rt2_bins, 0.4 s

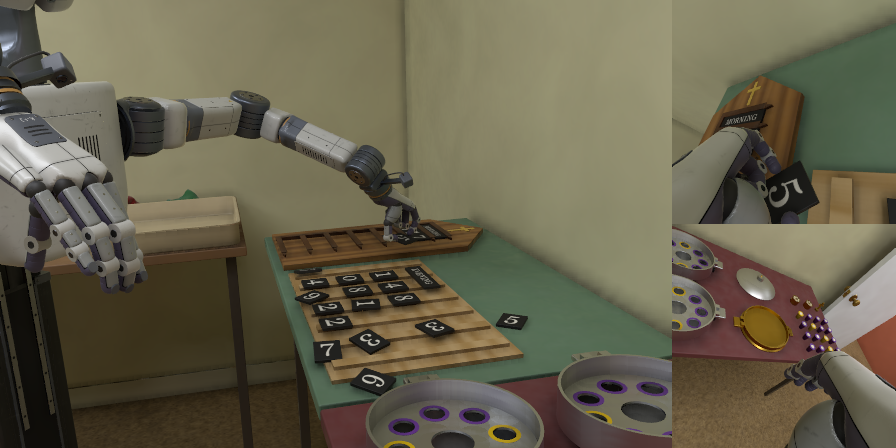R 516 -352 323, 0 0 -100, 100 0 0, 96, tips 15 -12 123, 21 106 124, 4 106 125, -13 107 122, -28 104 102. L 448 661 61, 0 0 -100, -32 -95 0, 26, tips 16 -19 107, 17 -74 108, 6 -44 64, -10 -42 58, -22 -42 52. Base. Camera 959 -744 488, -43 87 -25, 90 43 -5

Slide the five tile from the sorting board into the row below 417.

0 128 128 128 128 128 128 0 128 128 128 128 128 128 128 128 128 128 128 128 128 128 128 117 155 128 128 127 214 227 128 128 128 128 128 128 128 128 128 128 128 128 128 128 128 128 128 128
